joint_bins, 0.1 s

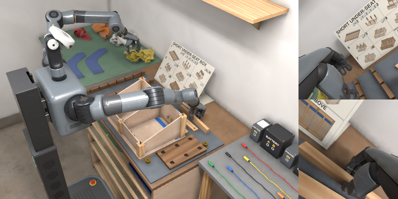R joints 94 49 -119 76 90 -33 52, 718 -226 37, -17 0 -99, 99 1 -17, 13, tips 17 33 123, 25 62 124, 6 62 124, -13 40 63. L joints 123 88 -119 97 -82 52 -150, 598 275 277, 0 0 -100, -100 -1 0, 46, tips 17 -15 124, 26 -78 125, 6 -78 125, -13 -40 66. Torso joints 648. Base. Camera -204 -1165 1196, 42 66 -62, 84 -54 1

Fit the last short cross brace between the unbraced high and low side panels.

129 129 128 129 128 127 128 0 128 127 129 128 128 128 128 128 128 128 128 127 128 128 128 128 128 128 128 124 128 128 128 128 128 128 128 128 128 128 128 128 128 128 128 128
